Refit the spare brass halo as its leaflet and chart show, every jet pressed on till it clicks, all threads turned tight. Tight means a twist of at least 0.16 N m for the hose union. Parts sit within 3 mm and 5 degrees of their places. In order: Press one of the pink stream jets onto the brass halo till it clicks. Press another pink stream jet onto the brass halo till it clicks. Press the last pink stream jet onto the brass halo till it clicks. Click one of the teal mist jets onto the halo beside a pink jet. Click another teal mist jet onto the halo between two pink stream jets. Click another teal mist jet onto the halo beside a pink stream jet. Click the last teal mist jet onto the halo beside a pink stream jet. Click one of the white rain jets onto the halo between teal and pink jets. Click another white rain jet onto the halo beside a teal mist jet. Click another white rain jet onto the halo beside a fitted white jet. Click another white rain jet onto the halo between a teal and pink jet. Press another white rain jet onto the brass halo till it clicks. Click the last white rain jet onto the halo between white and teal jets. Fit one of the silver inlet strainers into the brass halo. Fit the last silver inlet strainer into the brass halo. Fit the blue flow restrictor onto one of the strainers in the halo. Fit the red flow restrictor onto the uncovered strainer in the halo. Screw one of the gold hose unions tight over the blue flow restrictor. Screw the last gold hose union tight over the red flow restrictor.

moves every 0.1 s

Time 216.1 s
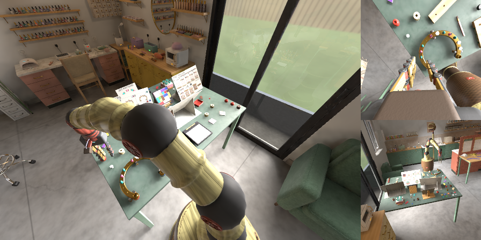C546 R400660334500600500597500525032e486550288

B474551478
B474551478
B475551478
B475550478
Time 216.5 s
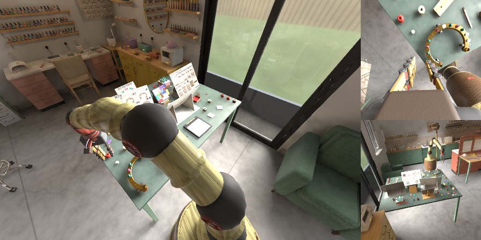C546 R400660335500600500597500525032e486550288

B475550478
B474550479
B475550479
B475549479
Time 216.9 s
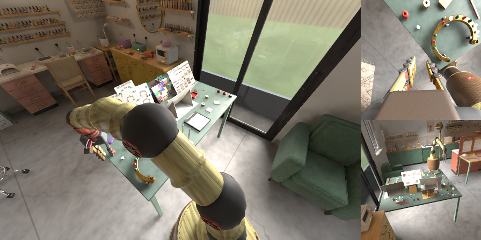C546 R400660334500600500597500525032e485550286

B475549479
B476548479
B476547479
B476546480
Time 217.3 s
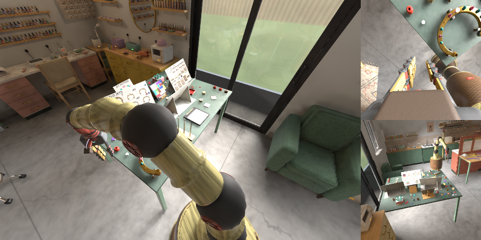C546 R400660335500600500597500525032e486550287

B477546480
B478545480
B478544481
B478543482
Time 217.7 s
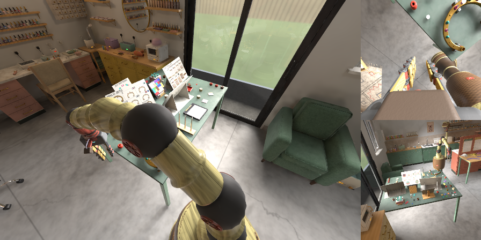C546 R400660335500600500597500525032e486550287

B479542482
B479540482
B480539483
B481538484
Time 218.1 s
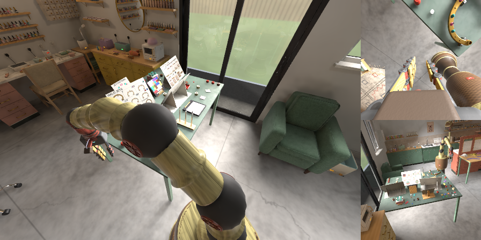C546 R400660335500600500597500525032e486550287

B482537484
B482535485
B483533485
B483531486
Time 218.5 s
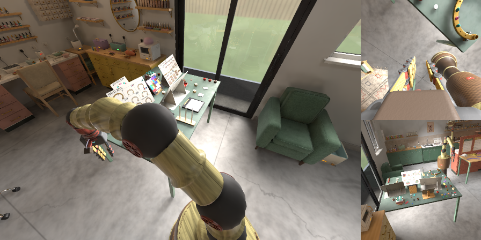C546 R400660335500600500597500525032e485550286

B484530487
B485529488
B487527488
B487525489
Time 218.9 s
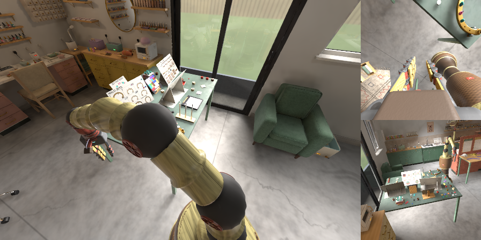C546 R400660335500600500597500525032e485550286

B488523490
B489521491
B490519492
B491518492
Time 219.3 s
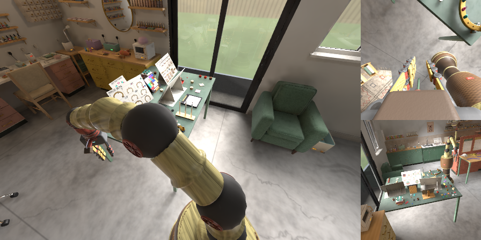C546 R400660335500600500597500525032e486550286

B492516493
B493514494
B494511495
B495510496
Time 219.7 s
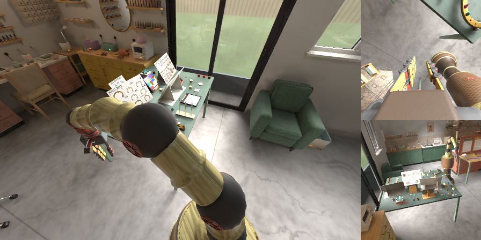C546 R400660335500600500597500525032e486550286

B496508497
B497506497
B498503498
hold
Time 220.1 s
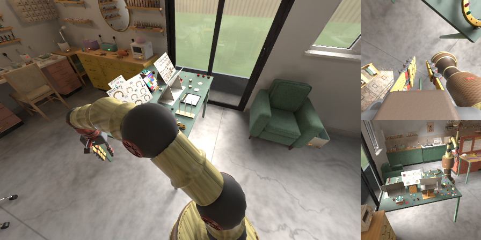C546 R400660335500600500597500525032e485550286

B500502500
B501504499
B503508497
B504511496
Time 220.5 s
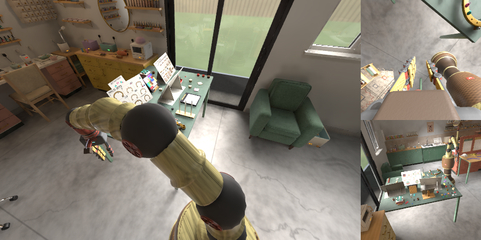C546 R399660334500600500597500525032e484550286

B504515495
B505518494
B507522493
B508525492
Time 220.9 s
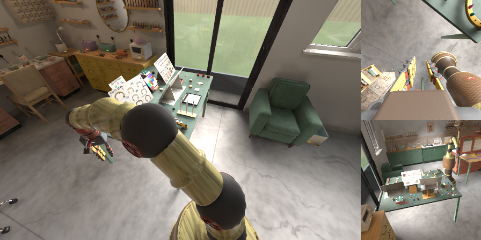C546 R399660334500600500597500525032e485550286

B509529491
B510532489
B511535488
B511537488
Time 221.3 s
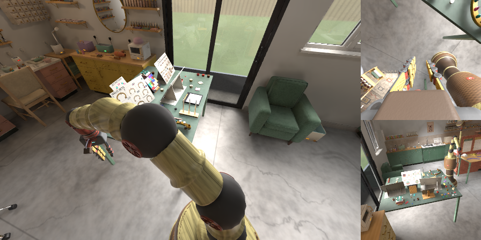C546 R399660334500600500597500525032e486550286

B512540487
B514544486
B515547485
B516549484
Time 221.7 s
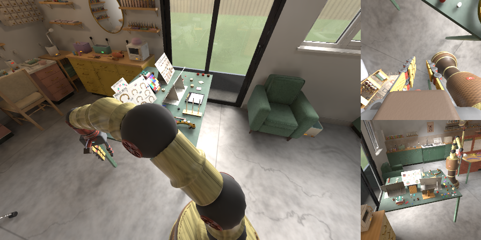C546 R399660335500600500597500525032e487550286

B516552483
B517555482
B518557481
B519559481
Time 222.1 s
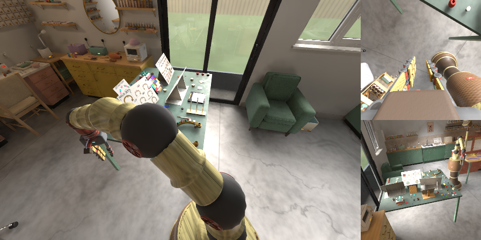C546 R399660335500600500597500525032e484550286

B519561480
B520563479
B521565479
B521567478
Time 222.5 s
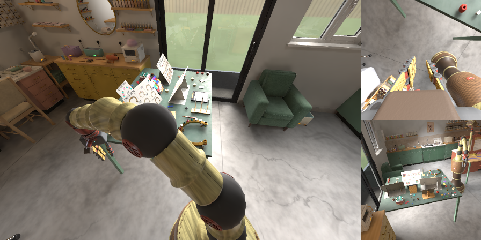C546 R399660335500600500597500525032e488550286

B522568478
B522569477
B523571477
B523572476
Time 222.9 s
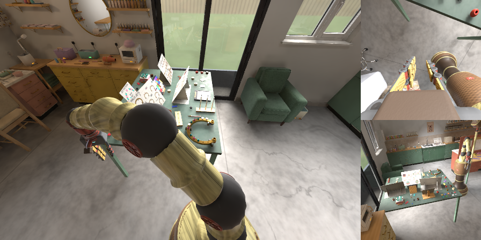C546 R400660335500600500597500525032e485550286

B524573476
B524574476
B524575476
B524575475
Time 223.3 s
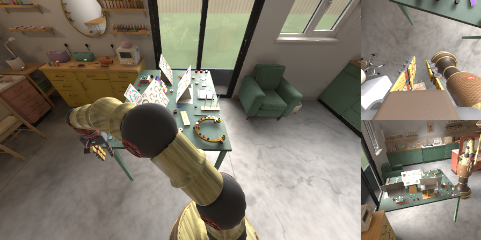C546 R400660335500600500597500525032e489550286

B524575475
B524575475
B524576475
B525576475
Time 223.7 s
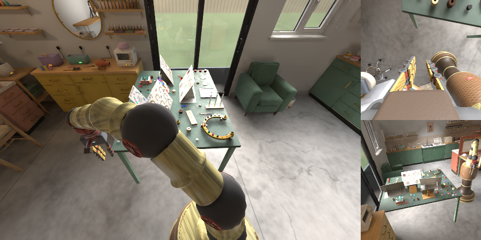C546 R400660335500600500597500525032e485550286

B525575476
B524574476
B523574476
B523573476
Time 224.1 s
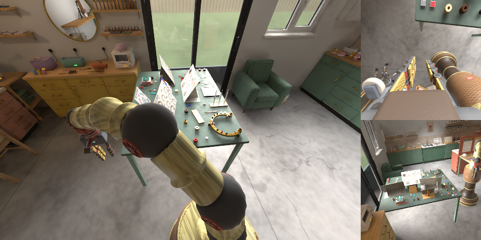C546 R400660335500600500597500525032e485550286

B524572476
B523571477
B522570477
B522569477
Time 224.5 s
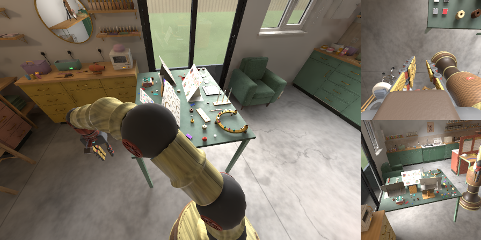C546 R400660335500600500597500525032e489550286

B522567478
B521565479
B520564479
B520562480
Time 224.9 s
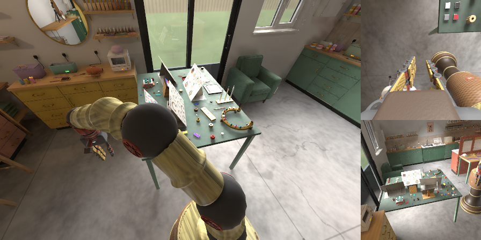C546 R400660335500600500597500525032e485550286

B519559481
B518557481
B517555482
B516552483
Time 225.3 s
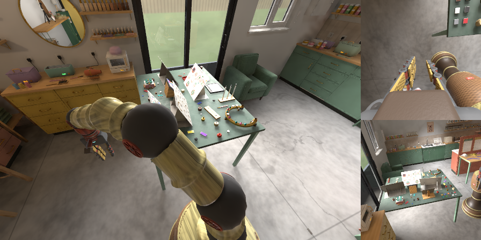C546 R400660335500600500597500525032e488550286

B516550484
B515547484
B514544485
B513541486
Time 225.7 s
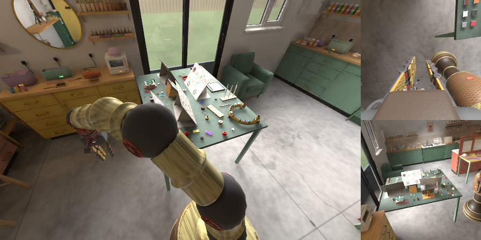C546 R400660335500600500597500525032e488550286

B512539488
B511536489
B510532490
B509529490
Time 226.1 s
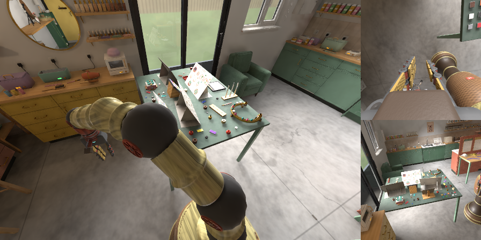C546 R400660335500600500597500525032e487550286

B508526491
B507522493
B505519494
B504515495
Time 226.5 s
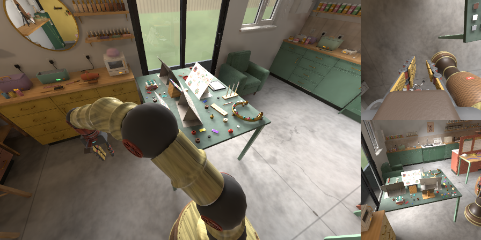C546 R400660334500600500597500525032e486550285

B504512496
B503509497
B502505498
B500502499
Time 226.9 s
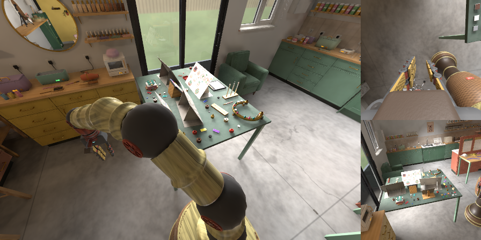C546 R400660335500600500597500525032e486550286

B500503498
B501506495
B502510491
B502514487
